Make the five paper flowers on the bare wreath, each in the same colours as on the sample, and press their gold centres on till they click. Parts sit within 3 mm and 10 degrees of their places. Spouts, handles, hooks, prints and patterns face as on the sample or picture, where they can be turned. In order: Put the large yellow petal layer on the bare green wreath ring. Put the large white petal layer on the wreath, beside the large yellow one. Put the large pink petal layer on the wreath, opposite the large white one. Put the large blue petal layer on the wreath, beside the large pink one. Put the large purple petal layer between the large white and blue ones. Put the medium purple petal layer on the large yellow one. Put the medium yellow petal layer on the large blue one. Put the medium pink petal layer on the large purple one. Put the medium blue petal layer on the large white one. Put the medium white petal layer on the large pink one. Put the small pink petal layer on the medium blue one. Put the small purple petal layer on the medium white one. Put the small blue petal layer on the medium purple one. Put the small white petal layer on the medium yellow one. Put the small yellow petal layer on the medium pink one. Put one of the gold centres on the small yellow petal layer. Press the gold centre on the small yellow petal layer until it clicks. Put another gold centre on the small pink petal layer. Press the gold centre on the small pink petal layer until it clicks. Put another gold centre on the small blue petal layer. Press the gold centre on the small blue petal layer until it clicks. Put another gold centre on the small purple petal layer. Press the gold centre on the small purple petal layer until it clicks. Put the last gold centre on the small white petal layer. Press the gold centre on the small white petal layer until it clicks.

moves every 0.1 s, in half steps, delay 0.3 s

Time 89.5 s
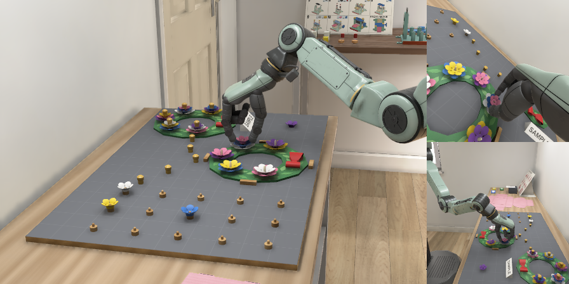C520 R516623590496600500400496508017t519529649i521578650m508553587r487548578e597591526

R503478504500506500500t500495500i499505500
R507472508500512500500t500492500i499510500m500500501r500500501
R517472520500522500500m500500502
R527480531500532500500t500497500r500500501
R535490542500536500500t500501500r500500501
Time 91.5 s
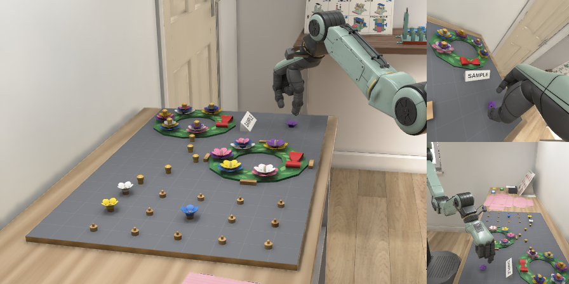C520 R550617631499600503457497590029t519523649i520589650m508552589r486548579e605590532

R500514500501506498500
hold
hold
hold
R500512500t500502500i499497500
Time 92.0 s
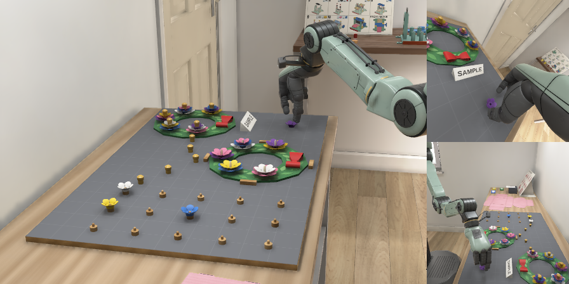C520 R551623633499600503472497596029t519523649i520589650m508552589r486548579e604590531

R500524500t500506500i500494500
R500526500500502500500i500493500
R500518500t500505500i501493500
R501510498t500504500i501493500
Rt500504500i501493500
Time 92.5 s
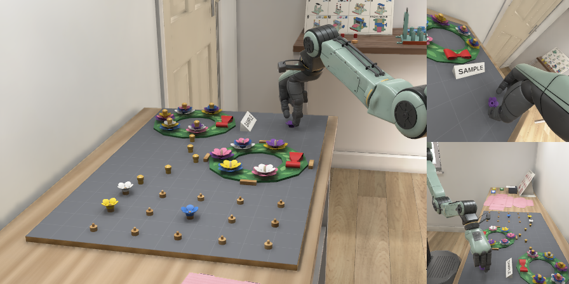C520 R551626633499600503472497596023t519527649i520585651m508552589r486548579e604591530

Rt500505500i501493500
Rt500501499i500497499
Ri500498499m500500499r500500499
hold
hold
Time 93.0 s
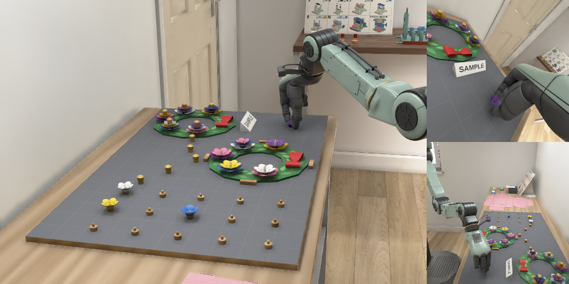C520 R551628633499600504473496596016t519531649i521578651m508552589r486548579e605591530

R498498499
R498496499
R500492500
R500486500
R500474500
R499462497
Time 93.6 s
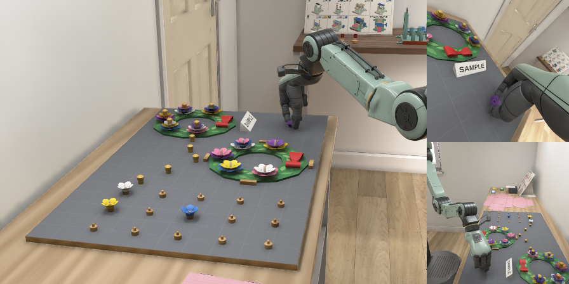C520 R551628633499600503473496596016t519530648i521577650m508553588r487548579e604591530

R496450482500496500500
R489444463500492500500
R481462432500488500500
R471486407498484499500
R469498397498482499500
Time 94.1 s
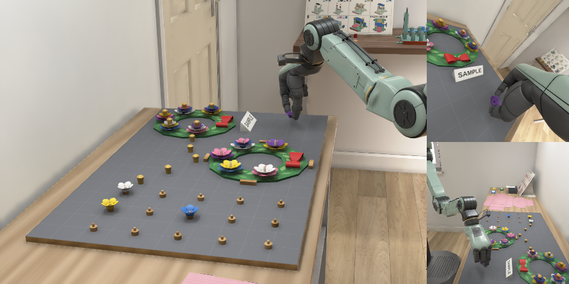C520 R551619632499600504472496596016t519530648i521577650m508553588r487548579e604591530

R468500394498482499500
R470502395498482499500
R470502395498482499500
R470502395498482499500
R468502394498480499500
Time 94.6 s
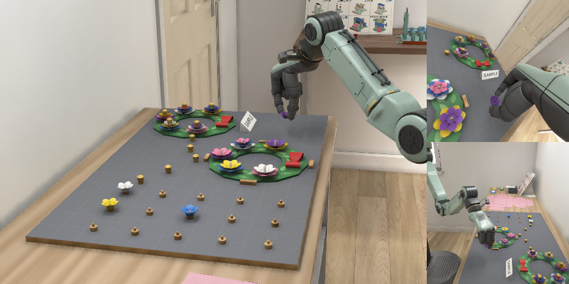C520 R544614608498600504458496591016t519530648i521577650m508553588r487548579e604600518

R468502394497480501500
R470502395497482501500
R470502395498482499500
R469504397498482499500
R472508405496482498500
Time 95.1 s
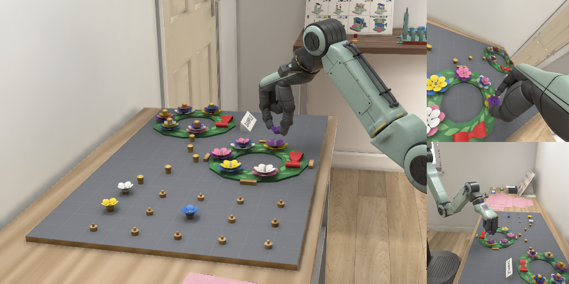C520 R535614579498600504443495582016t519530648i521577650m508553588r487548579e605609503

R475512420498482499500
R484520447497486501500
R492526471497492501500
R497520487
hold
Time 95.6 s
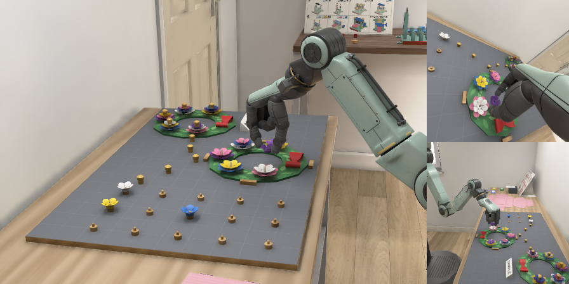C520 R528615553498600504430496572016t519530648i521577650m508553588r487548579e606614492

hold
hold
R497504501
R497510501
R498512499500498500500
R500510500
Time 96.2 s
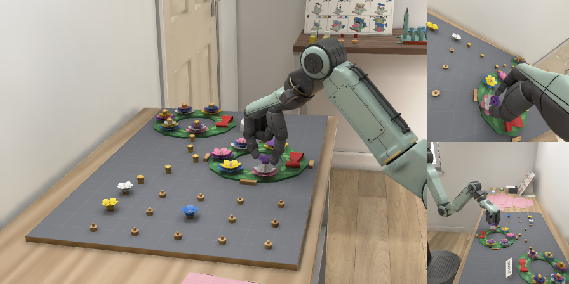C520 R527619549497600503428496569016t519530648i521577650m508553588r487548579e608615489

R500508500
R500506500
R500504500
hold
hold
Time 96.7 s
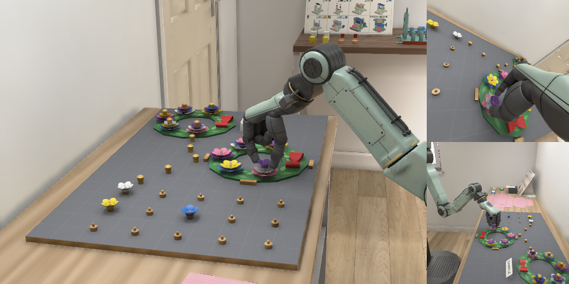C520 R526622549497600503427496569016t519530648i521577650m508553588r487548579e609616488

hold
Rt500501500i500499500
R498502499t501500500i500499500
Rt500499500i500501500
R500498500t500499500
R500486500t500499500i500502500
R497474496t500498500
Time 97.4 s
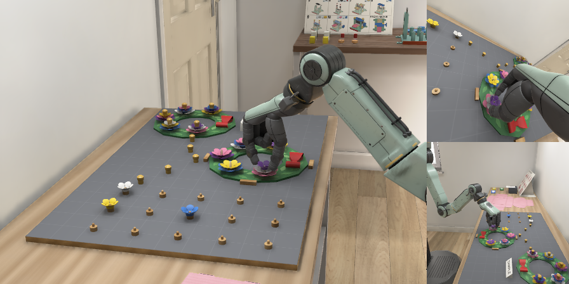C520 R526623549497600503427496569017t519529648i521577651m508553588r487548579e609616488

R486468484500496500500t500495500i499506500
R472468466500490500500t500492500i499511499m500500501r500500501
R455480446500486500500
R441492430500482500500t500497500
R436500423498480499500t500500501
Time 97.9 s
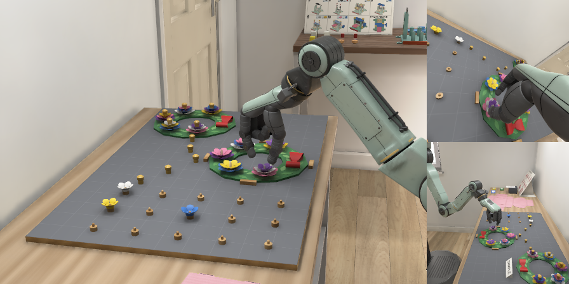C520 R524617547497600503426496567023t519525648i520582651m508553588r487548579e606615489

R434500422498480499500t500502500
R434500422500482500500
R434500422499482502500
R434500422499480502500
R435500425499480502500
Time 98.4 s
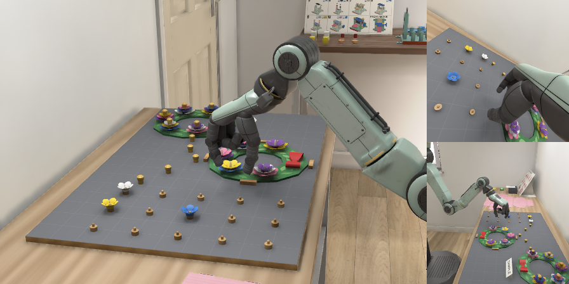C520 R507615527498600502415497553030t519522649i520590650m508553589r486548579e599612485

R444508434499482502500
R454514445499482502500
R471524463500486500500
R485528481499492502500
R495518493
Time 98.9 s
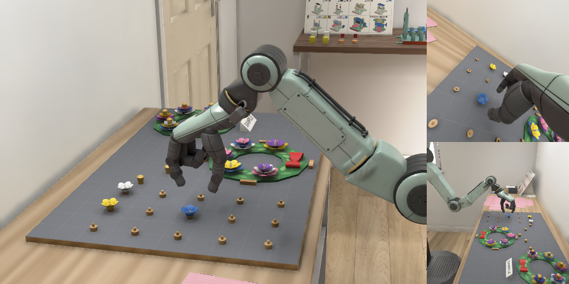C520 R490617507497600502407497537030t519523648i520590650m508553589r486548579e590609480

R500506500
hold
R502500501500500500500
R500502500t500501500i500499500
R499512502t500504500i500496500
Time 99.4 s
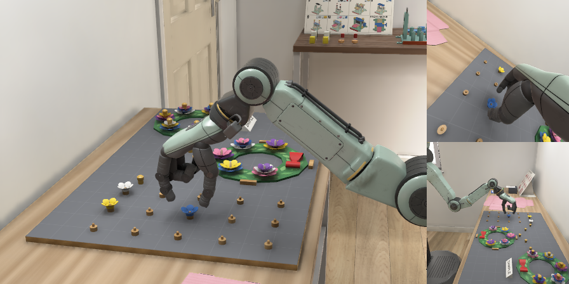C520 R487621503497600501405497532030t519523648i520590650m508553589r486548579e590609478

R500522504
R501522503t500504500i500496500
R500518500t500504500i500496500
R500510500
Rt500503500i500496500
Rt500503500i500496500
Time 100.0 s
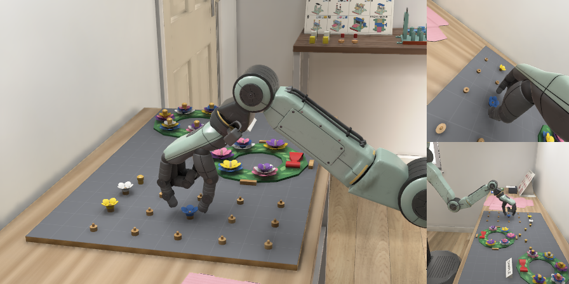C520 R487625504497600501405497532024t520526648i520586650m508553589r486548579e591610478

R500500500t500504500i500496500
Rt500499500i501496500
Ri501496500
Ri500496500
R500498500t500502500i499501500
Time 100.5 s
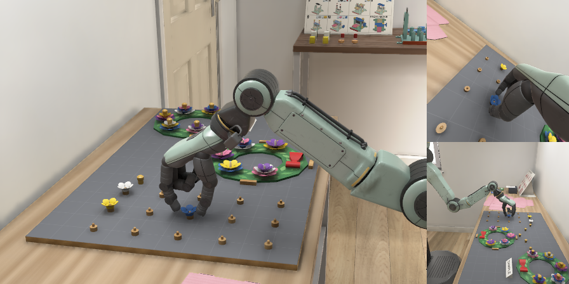C520 R487626504497600501405497532017t520530649i520581650m508553589r486548579e592611478

R503496499t500504500i499501500m500500499r500500499
R503492499
R500488500i500499500m500500498
R499476502r500500499
R502464505500502500500
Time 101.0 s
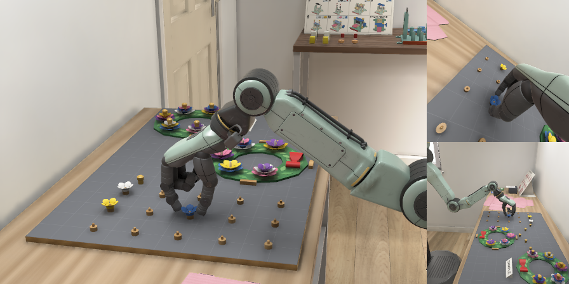C520 R487626504497600501405497532017t520530649i520579650m508553589r486548579e592611478

R512456522500506500500
R522456540500512500500
R537472564500518500500
R547488584500520500500
R551498590501522498500
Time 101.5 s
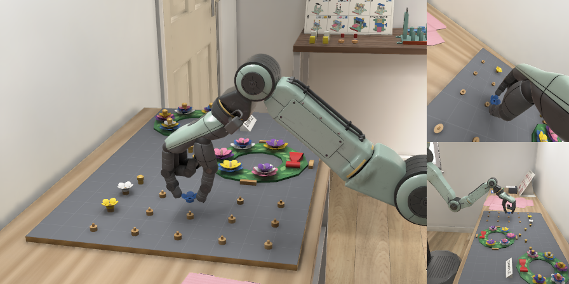C520 R488618506496600501406496534016t520531649i520579650m508553587r487548578e589609479

R552500591501524498500
R553500590500524500500
R552500589500522500500
R551500590501522498500
R551500590501524498500
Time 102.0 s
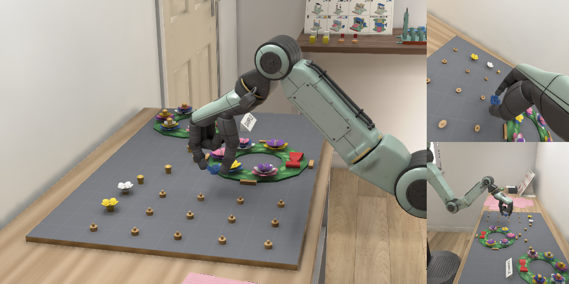C520 R501614528497600502415496552016t520531649i520579650m508553587r487548578e593610486

R552500591501524498500
R552500591501522498500
R551500590502522501500
R551500590502524501500
R552500589501524498500
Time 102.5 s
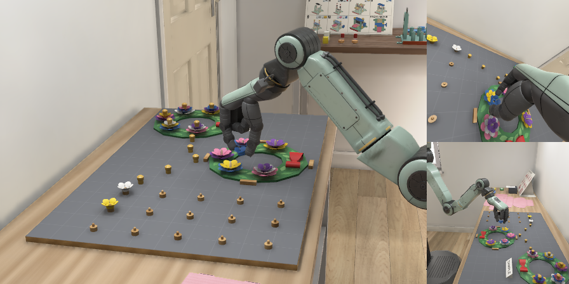C520 R516614553497600502428497569016t520531649i520579650m508553587r487548578e598610494

R550500588501522498500
R544504581503522499500
R538512566502522501500
R526520542502516501500
R513526522503510499500
